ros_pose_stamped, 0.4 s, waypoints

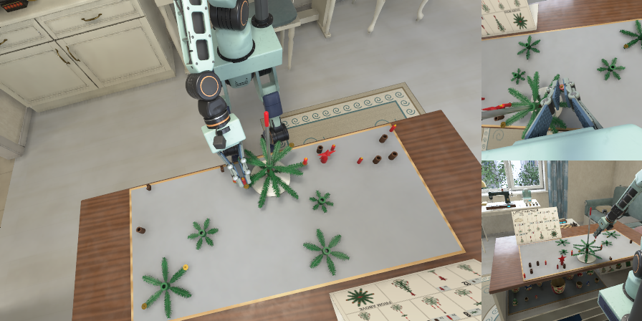R 565 -100 176, 55 10 -83, 19 -98 0, 10. Camera 842 -82 849, -44 -1 -90, 23 97 -13
pose: {position: {x: 0.5649, y: -0.1003, z: 0.1756}, orientation: {x: -0.951, y: -0.091, z: -0.294, w: 0.027}}
gripper: {position: 0.0104}

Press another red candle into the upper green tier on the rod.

pose: {position: {x: 0.5653, y: -0.0977, z: 0.1735}, orientation: {x: -0.951, y: -0.093, z: -0.294, w: 0.029}}
gripper: {position: 0.0000}
